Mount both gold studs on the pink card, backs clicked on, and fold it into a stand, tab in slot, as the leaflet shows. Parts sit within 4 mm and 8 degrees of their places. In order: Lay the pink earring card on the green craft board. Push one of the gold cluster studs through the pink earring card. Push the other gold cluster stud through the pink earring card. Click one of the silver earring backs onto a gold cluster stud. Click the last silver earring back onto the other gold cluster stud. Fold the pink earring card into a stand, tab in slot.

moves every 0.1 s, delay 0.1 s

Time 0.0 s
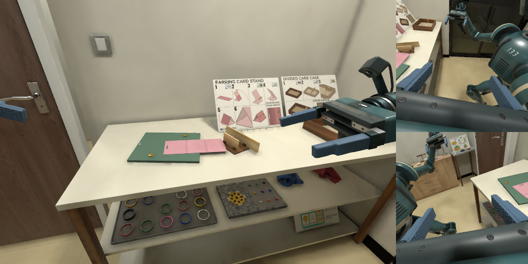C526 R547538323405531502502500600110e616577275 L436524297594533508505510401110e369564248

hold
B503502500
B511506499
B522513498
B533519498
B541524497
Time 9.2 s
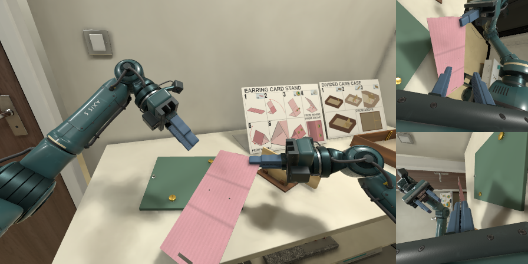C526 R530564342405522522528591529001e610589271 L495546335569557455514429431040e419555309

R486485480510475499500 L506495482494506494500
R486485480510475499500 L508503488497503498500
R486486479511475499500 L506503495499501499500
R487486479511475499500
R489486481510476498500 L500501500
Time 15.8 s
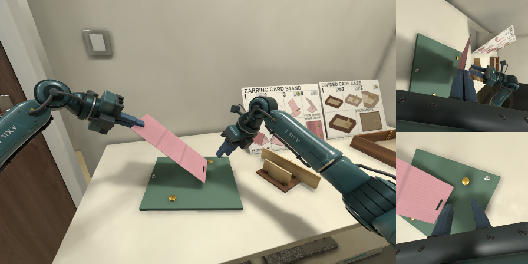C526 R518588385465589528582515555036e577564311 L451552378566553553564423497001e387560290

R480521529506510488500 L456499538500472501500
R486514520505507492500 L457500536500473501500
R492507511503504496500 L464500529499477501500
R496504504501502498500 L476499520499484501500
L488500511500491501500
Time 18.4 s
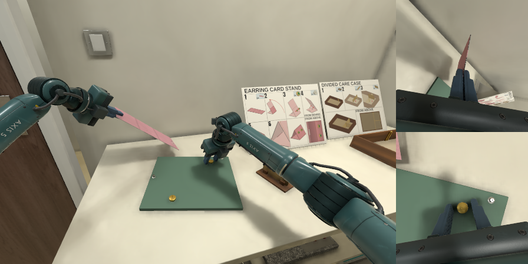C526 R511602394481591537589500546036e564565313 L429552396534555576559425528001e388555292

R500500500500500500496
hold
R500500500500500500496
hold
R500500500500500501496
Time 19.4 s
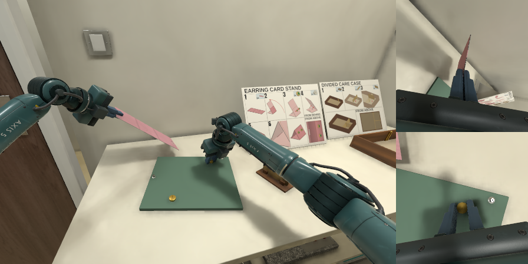C526 R511601394480591537589500546020e564565313 L429552396534555576559425528001e388555292

R500499500500500500496
R499495500
R495489499
R486484494
R475483490500499500500
R464488486500498500500
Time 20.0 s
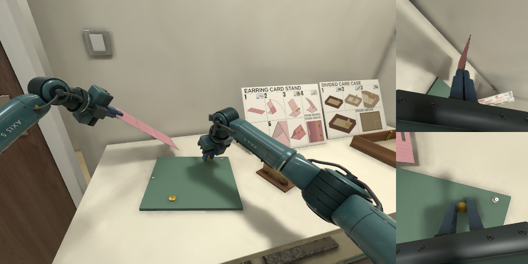C526 R507596392480591537589500546020e563563314 L429552396534555576559425528001e388555292

R456494483500498500500
R454500482500498499500
R455505482500498500500
R462509485
R471513488500499500500
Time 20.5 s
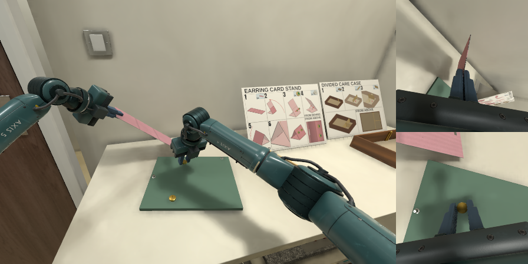C526 R483595383479591536587500550020e551561314 L429552396534555576559425528001e388555292

R483513493
R492512497
R497508499
R500505500
hold
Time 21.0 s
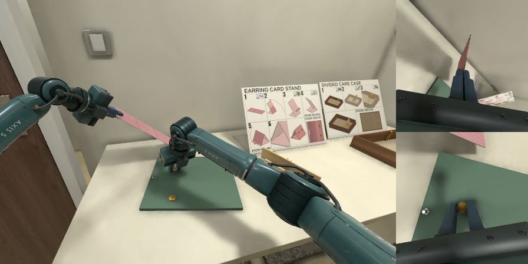C526 R476601381479591536587500550020e545564313 L429552396534555576559425528001e388555292

hold
R500500500
hold
R500500500500500500516
hold
hold
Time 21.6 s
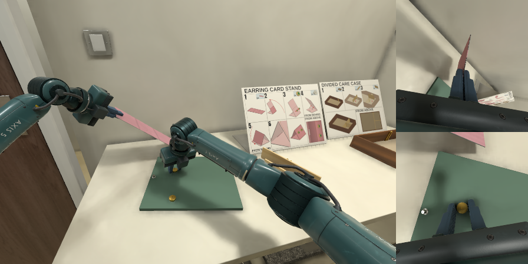C526 R477601381479591536587500550030e545564313 L429552396534555576559425528001e388555292

hold
R500499500
R500494498
R500489494
R502485484499501500500
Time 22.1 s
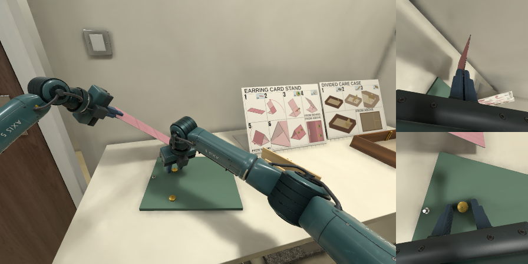C526 R477600380479591536586500550036e545563313 L429552396534555576559425528001e388555292

R503483472e514506500
R504488460498502499500
R504496452498503498500
R504503451498503499500
R504505455498503499500
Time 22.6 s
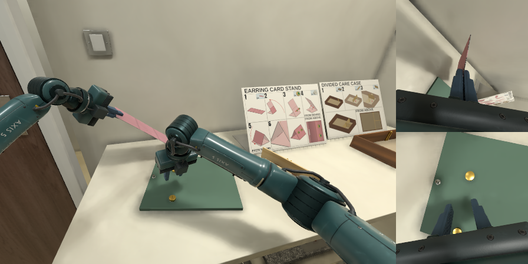C526 R478594361481591536588500547036e553567313 L429552396535555576559425528001e388555292

R503506467
R502505479498501499500
R501503490
hold
hold
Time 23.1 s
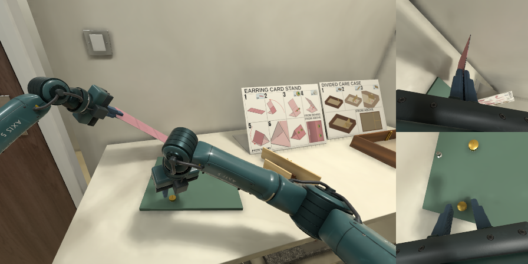C526 R479596348483592534590500545036e557571312 L429552396534555576559425528001e388555292

hold
R500503500500495500500
R499507500501491500500
R498511500500488500500
R498512499500488501500
R499510499500492501500
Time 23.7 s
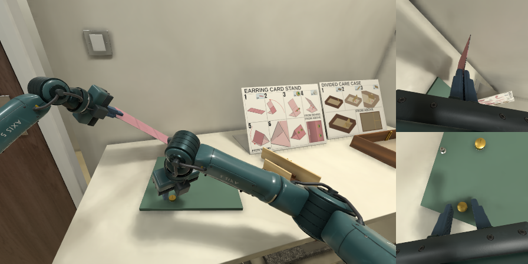C526 R479598348479592532584500555036e558572311 L429552396534555576559425528001e388555292

R500506500500497500500
R500503500
hold
hold
R500501500500500500496
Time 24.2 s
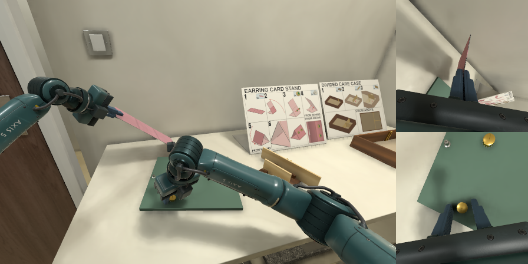C526 R479601348477592531580500561036e560574311 L429552396534555576559425528001e388555292

hold
R499500499500500500496
L500500500
R499500500500500500496
hold
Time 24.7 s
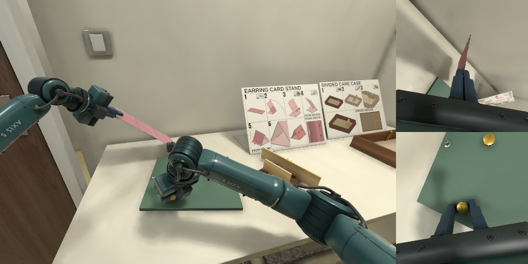C526 R478601348477592531580500561025e560574311 L429552396534555576559425528001e388555292

R500500500500500500496
hold
R500500500500500500496
hold
R500500501500500500496
hold
R500497501500500500506
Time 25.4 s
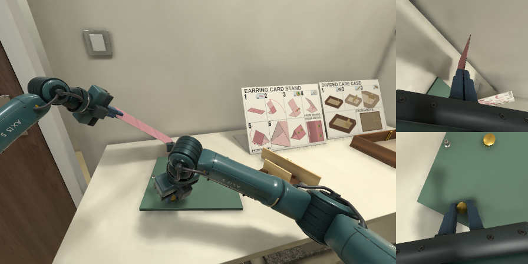C526 R478601348477592531580500561020e560574311 L429552396534555576559425528001e388555292

R500492502
R502486510500502500500
R503482522500504501500
R504487532500505501500
R506497539500506500500
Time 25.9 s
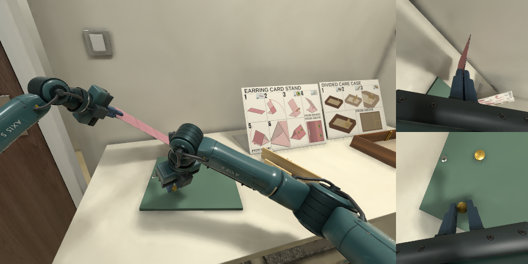C526 R480595357478592532582500557020e558568313 L429552396534555576559425528001e388555292

R505507535500506500500
R504513525501505500500
R502513513
R500508505
R500504501
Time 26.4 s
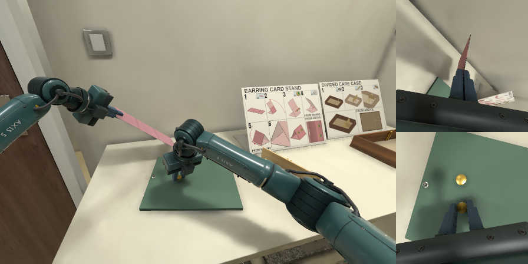C526 R482599368481592533586500551020e555567313 L429552396534555576559425528001e388555292

hold
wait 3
R500501500
R500502500
R499503500
R499503500
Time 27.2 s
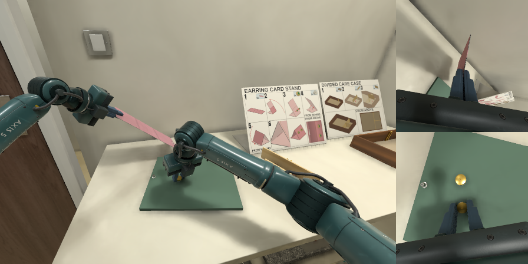C526 R482601368481592533586500551020e555568313 L429552396534555576559425528001e388555292

hold
hold
hold
R500500500500500500511
hold
hold
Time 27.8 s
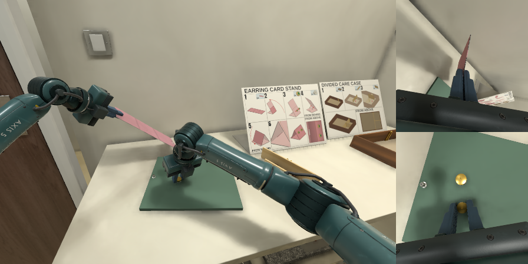C526 R481601368481592533586500551028e555568313 L429552396534555576559425528001e388555292

hold
R499497500
R498491500
R489485502500499501500
R476482504501498501500
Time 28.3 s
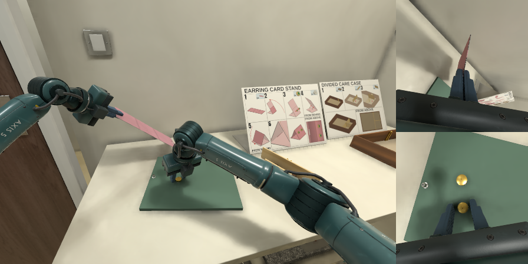C526 R480599368480592534586500551031e553566313 L429552396534555576559425528001e388555292

R465486506501497501500
R457494508501496501500
R460500508502496501500
R472502505502497500500
R485502503
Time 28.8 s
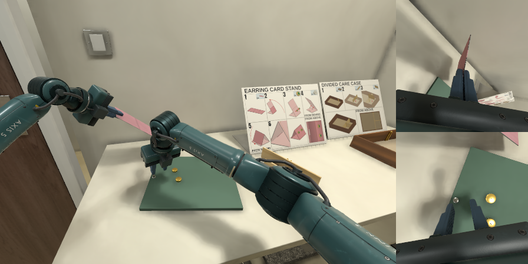C526 R461594372477591534583500556031e534559312 L429552396534555576559425528001e388555292

hold
hold
R500500500
hold
R500502500
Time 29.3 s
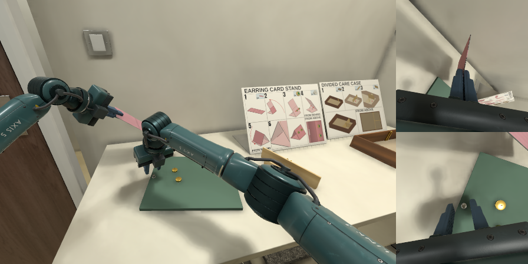C526 R459595372477591534582500557031e532558312 L429552396534555576559425528001e388555292

R500505501
R500509502
R499513501
R499512501
R500508501
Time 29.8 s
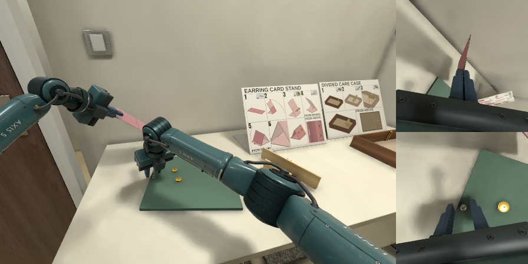C526 R459600373477591534582500557031e532561311 L429552396534555576559425528001e388555292

R500504500
hold
R500501500
hold
hold
hold
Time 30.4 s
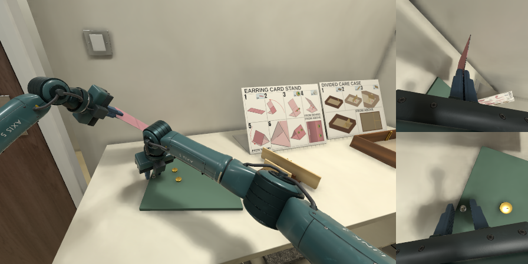C526 R459601373477591534582500557031e532561311 L429552396534555576559425528001e388555292

R500500500500500500469
hold
hold
hold
hold
hold
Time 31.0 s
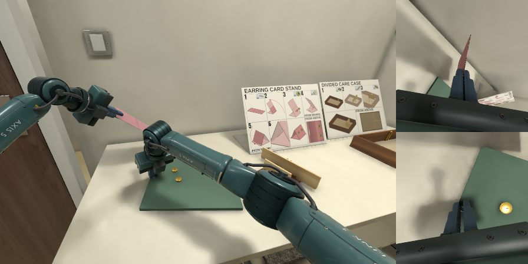C526 R458601373477591534582500557007e532561311 L429552396534555576559425528001e388555292

R500498500
R501492499e502501499
R503484498
R509471496501501501500
R516461493501503501500
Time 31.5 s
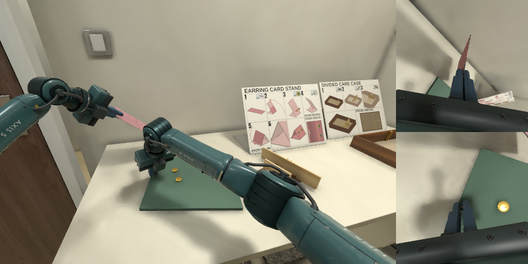C526 R459598373477591534582500557007e533561311 L429552396534555576559425528001e388555292

R526465488501505501500
R535475484502506501500
R542487481503508501500
R543496480502508502500
R533500484501506501500
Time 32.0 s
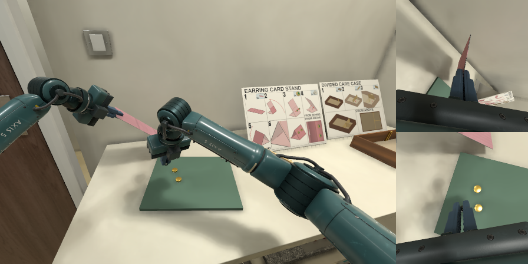C526 R475582366478588541588499548007e551560315 L429552396535555576559425528001e388555292

R521501490501504500500
R510502495
R503501499
hold
hold
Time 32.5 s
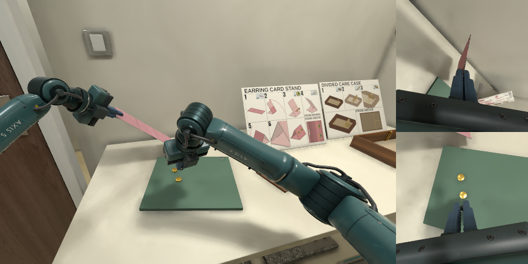C526 R485582361480587544590500543007e561564314 L429552396534555576559425528001e388555292

R500500500 L504503496500500499500
L509507490501501497500
L516514482502502495500
L523520475503503494500
L527524471503503493500
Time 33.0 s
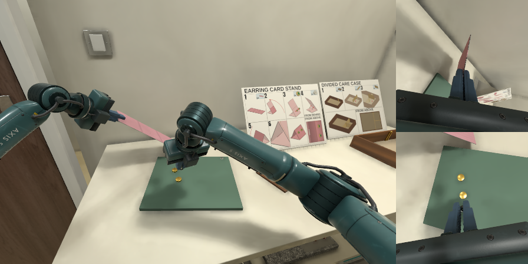C526 R485582361480587544590500543007e561564314 L435556390539552576556421526001e383561286

L529525469503503492500
L530526468503503491500
L529526468503503492500
L527525470502503495500
L525525472501503498500
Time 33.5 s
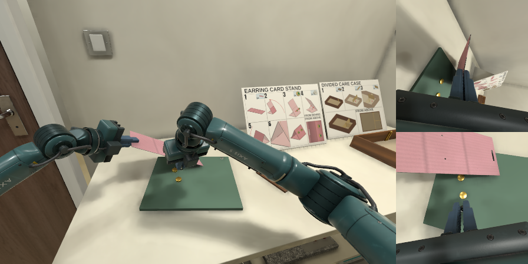C526 R485582361479587544590500543007e561564314 L449569375548542577546413519001e379569276

L519524477499502503500
L512522481497501508500
L507516488496501509500
L504510493497501507500
hold
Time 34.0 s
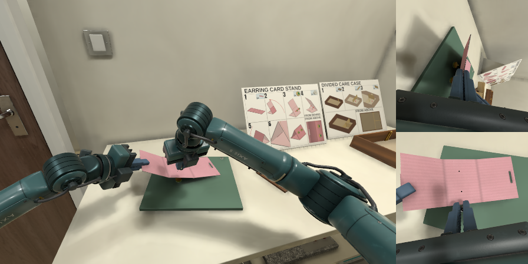C526 R485582361480587544590500543007e561564314 L458581363547548574553417520001e379574273

hold
L500500500500500501500
hold
hold
L500502500499500500500
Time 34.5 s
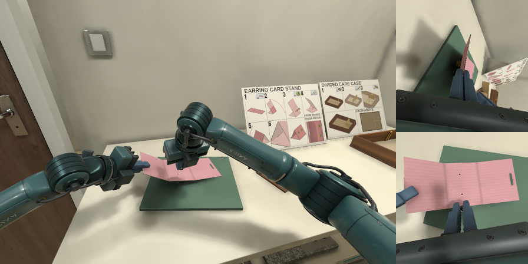C526 R485582361480587544590500543007e561564314 L458582362546549574555419520001e379574273

L500503500
L500504500
L500503500
L500502500
hold
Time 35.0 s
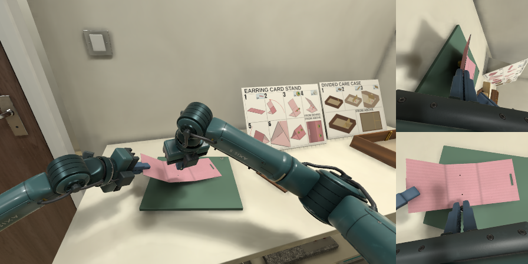C526 R485582361480587544590500543007e561564314 L458583362546550573555419521001e379575273

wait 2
L500501500
L500502500
L500504500499500500500
L500506500
L500508500
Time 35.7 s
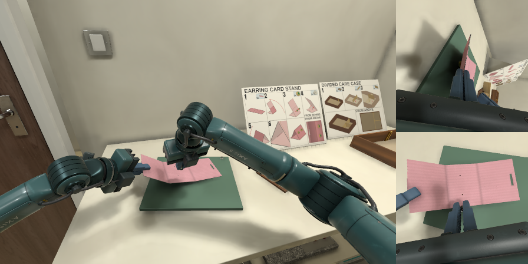C526 R485582361480587544590500543007e561564314 L458584362546550573555419521001e379575273

L500508500
L500508500
L500507500
L499505500
L499503500
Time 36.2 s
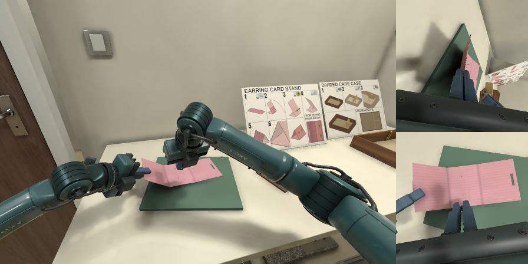C526 R485582361480587544590500543007e561564314 L458588362546550573554419521001e379577272

hold
L500502500
hold
hold
hold
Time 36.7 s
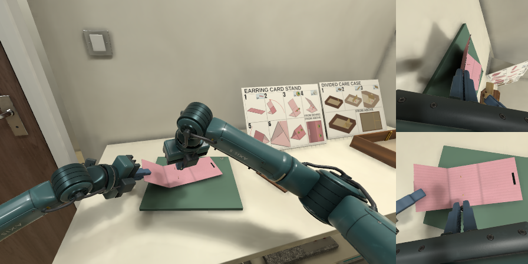C526 R485582361480587544590500543007e561564314 L458589362546550573554419521001e379577272

R498503505499500500500
R495506512
R490510523498500499500
R486514531497501499500
R484518535497501499500
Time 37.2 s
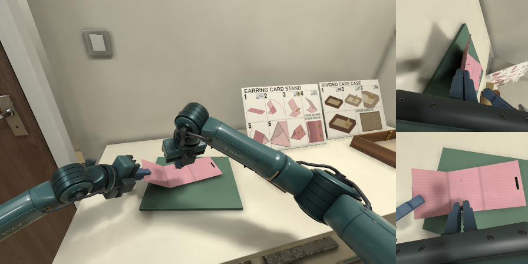C526 R482585368481589541591500542007e554562314 L458589362546550573554419521001e379577272

R485518534497500499500
R489516526
R493514516500500499500
R497510508
R499505503500500500500
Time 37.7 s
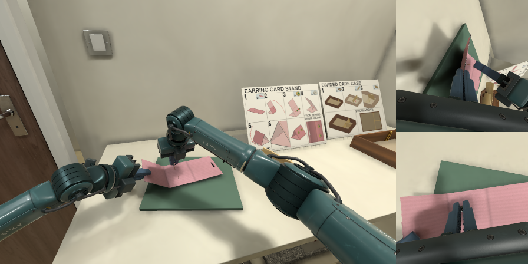C526 R476594381483591538591500542007e542559314 L458589362546550573554419521001e379577272

R500503501
R500501500
hold
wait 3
R501501500
R502503499
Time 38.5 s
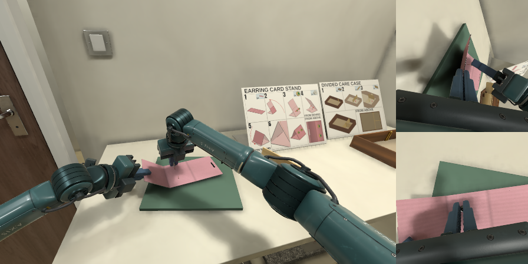C526 R476595382482591538591500542007e542560314 L458589362546550573554419521001e379577272

R501505499
R500506499
R500505500
R500504500
hold
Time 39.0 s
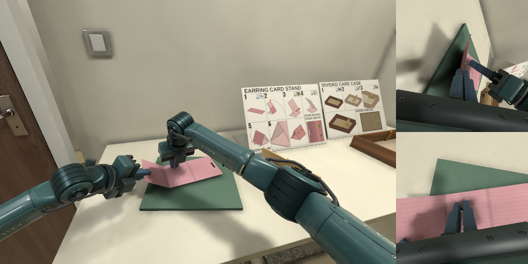C526 R476597382482591538591500542007e543561314 L458589362546550573554419521001e379577272

hold
hold
R500503500
R500505500
R500507500
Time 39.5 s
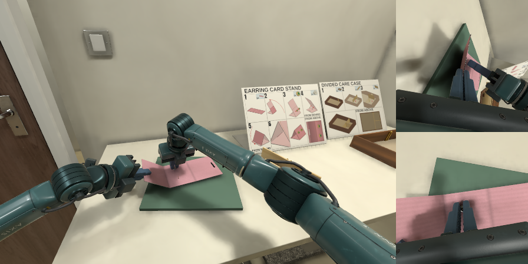C526 R476598381482591538591500542007e543561314 L458589362546550573554419521001e379577272

R500509500
R500512500
R501514500
hold
R500512500
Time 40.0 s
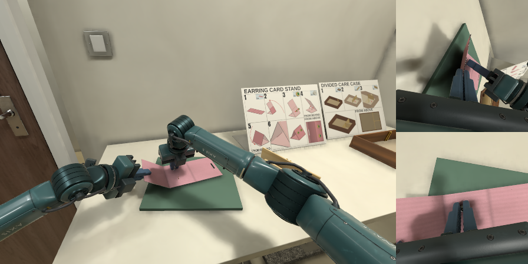C526 R476599382482590539591500542007e544562314 L458589362546550573554419521001e379577272

R500508500
R500503500
R500499500e497501499
R500495500
R500495500
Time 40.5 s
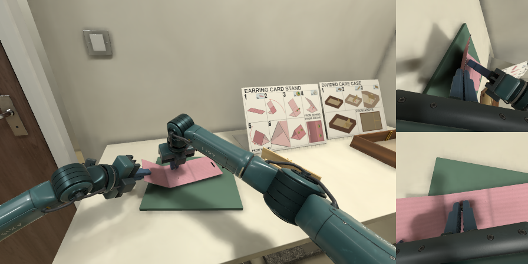C526 R476598381482591538591500542007e543562313 L458589362546550573554419521001e379577272

hold
hold
R500498500500500500519
hold
hold
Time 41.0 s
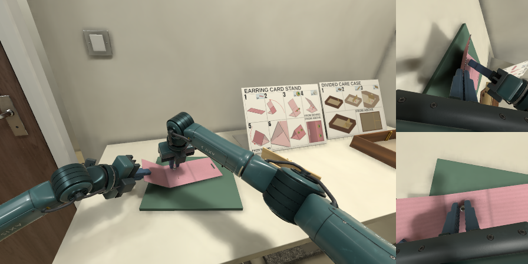C526 R476597381483591538591500542021e543562313 L458589362546550573554419521001e379577272

hold
hold
R501496500
R504491502
R513487506
R523487510
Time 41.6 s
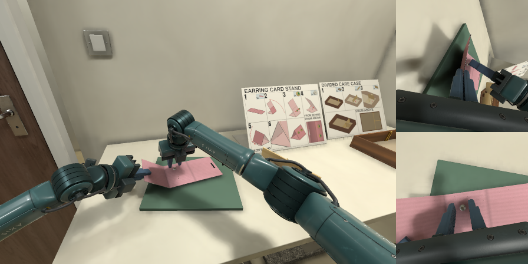C526 R477595382483591538591500542026e543561314 L458589362546550573554419521001e379577272

R534491514
R541496518500501500500
R544498520
R544499520
R545501520500501500500
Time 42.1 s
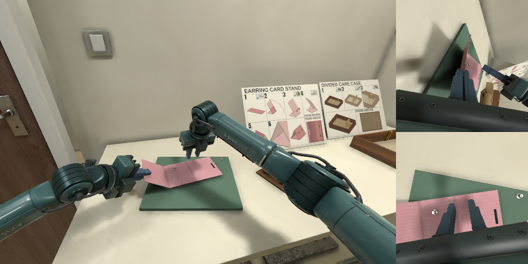C526 R496591390483591538591500541026e554559315 L458589362546550573554419521001e379577272

R544504519
R541507518501501500500
R536508516
R526507512500501500500
R516505507
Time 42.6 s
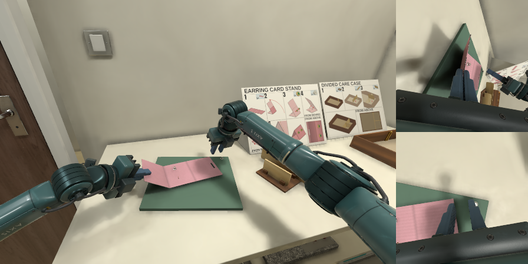C526 R520594400483591538592500540026e565558314 L458589362546550573554419521001e379577272

R507503503
R502501501
hold
hold
R499503500
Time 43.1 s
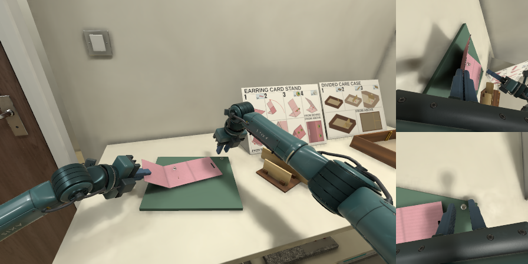C526 R523595401484591538592500540026e565558314 L458589362546550573554419521001e379577272

R499507500
R499512500
R500513500
R500511500
R500507501
